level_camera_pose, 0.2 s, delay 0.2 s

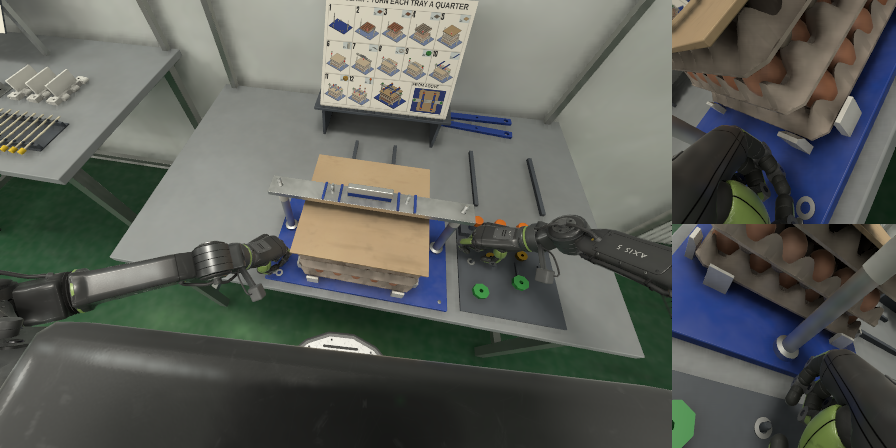R 376 665 289, -1 100 0, -87 0 50, 16, tips 17 25 106, 17 69 108, 7 44 74, -10 40 66, -21 39 60. L -154 666 262, 1 100 0, -68 0 -73, 0, tips 18 -39 106, 20 -51 108, 6 -43 75, -10 -40 66, -21 -39 59. Base. Camera 1413, 0 86 51, 100 0 0
R594666322499600500413500550016t500500500i500500500m500500500r500500500l500500500 L462667316501600500432500427000t500500500i500500500m500500500r500500500l500500500 B500500500

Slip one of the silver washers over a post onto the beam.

Rt501500500 L461667314501600501431502427015t500513500i498483500
